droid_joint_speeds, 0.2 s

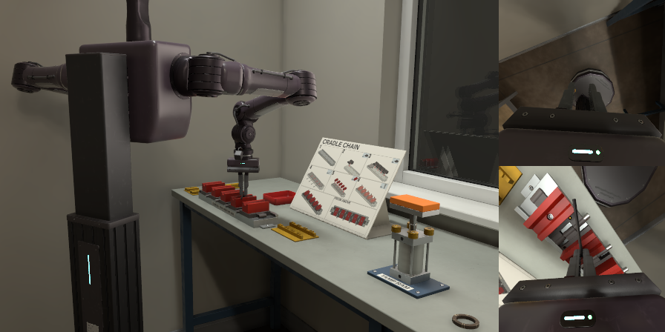R joints 84 35 -105 104 -73 -10 134, 422 -124 91, 0 0 -100, -42 91 0, 4. L joints 80 97 -96 132 -77 -10 -22, 285 370 141, 0 0 -100, 57 -82 0, 26. Torso joints 791. Base. Camera -977 -970 471, 85 50 -17, 51 -86 0

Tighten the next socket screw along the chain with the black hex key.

[-0.01, -0.03, 0.01, -0.02, -0.04, 0.00, 0.12, 1.00, 0.00, 0.00, 0.00, 0.00, 0.00, 0.00, 0.00, 0.77, 0.000, 0.000, 0.000, 0.00]
